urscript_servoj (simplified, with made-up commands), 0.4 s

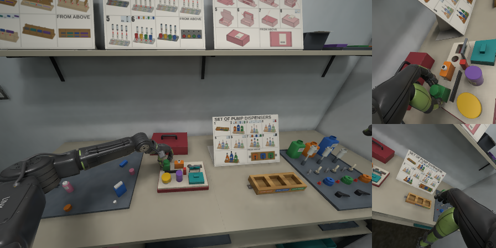R joints 120 72 -58 113 -81 114 -137, 333 -336 463, -1 0 -100, 100 0 -1, 96, tips 15 -12 123, 21 106 124, 4 106 125, -13 107 122, -28 104 102. L joints 76 50 -86 93 68 -48 21, 566 205 87, 0 -1 -100, -89 46 -1, 36, tips 15 -21 124, 24 -72 125, 6 -72 126, -10 -40 66, -21 -39 60. Torso joints 463. Base. Head 10 30. Camera 112 15 607, 85 15 -51, 17 -99 0
right: servoj([2.0870, 1.2560, -1.0060, 1.9805, -1.4203, 1.9970, -2.3958])
right: rq_move(0)
right: set_thumb([0.015, -0.012, 0.123])
right: set_index([0.021, 0.106, 0.124])
right: set_middle([0.004, 0.106, 0.125])
right: set_ring([-0.013, 0.107, 0.122])
right: set_little([-0.028, 0.104, 0.102])
left: servoj([1.3231, 0.8798, -1.5030, 1.6246, 1.1856, -0.8323, 0.3744])
left: rq_move(160)
left: set_thumb([0.015, -0.021, 0.124])
left: set_index([0.024, -0.072, 0.125])
left: set_middle([0.006, -0.072, 0.126])
left: set_ring([-0.010, -0.040, 0.066])
left: set_little([-0.021, -0.039, 0.060])
set_torso([0.463])
set_base([0.000, 0.000, 0.0000])
set_head([0.1711, 0.5280])

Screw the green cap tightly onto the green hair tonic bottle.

left: servoj([1.2871, 0.7534, -1.4638, 1.7084, 0.7380, -1.2902, 1.3032])
left: set_index([0.023, -0.073, 0.125])
left: set_ring([-0.010, -0.041, 0.066])
set_base([0.000, 0.000, -0.0001])
